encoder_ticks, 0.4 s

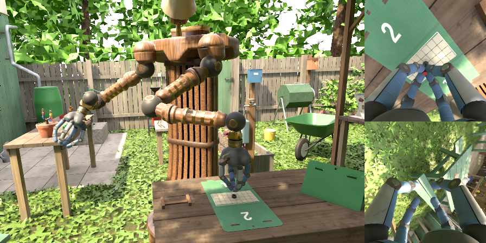R joints 80 61 -99 131 27 -82 100, 657 -364 189, 63 -13 -77, 45 -74 50, 50, tips 0 -35 179, 35 0 179, 0 35 179, -35 0 179. L joints -25 68 106 117 -63 -87 32, 463 520 56, 0 0 -100, 63 -78 0, 9, tips 0 14 178, 15 0 179, 0 -14 179, -13 0 179. Torso joints 385. Base. Camera 1403 843 552, -83 -51 -21, -52 86 -3
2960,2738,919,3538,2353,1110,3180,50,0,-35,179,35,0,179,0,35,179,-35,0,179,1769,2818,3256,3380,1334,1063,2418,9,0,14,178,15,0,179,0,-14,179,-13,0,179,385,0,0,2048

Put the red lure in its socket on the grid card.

2960,2738,919,3538,2353,1110,3180,50,0,-35,179,34,0,179,0,35,179,-35,0,179,1766,2804,3274,3363,1354,1078,2426,0,0,9,176,8,0,175,0,-6,175,-4,0,175,385,0,0,2048
